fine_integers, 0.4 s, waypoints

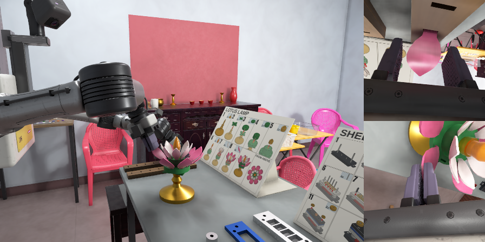R 500 -171 951, 36 -20 -91, 62 -68 39, 4. L 709 70 825, 63 2 -78, -2 100 1, 59. Base. Camera 302 -934 1178, 37 91 -17, 93 -38 0
50035,-17109,95090,25894,10345,3778,393,70911,7011,82537,-184,24639,159,5887,0,0,0

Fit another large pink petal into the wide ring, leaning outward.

50227,-16905,94909,25697,10435,3044,0,70883,6938,82568,-185,24635,151,5887,-1,-20,-2
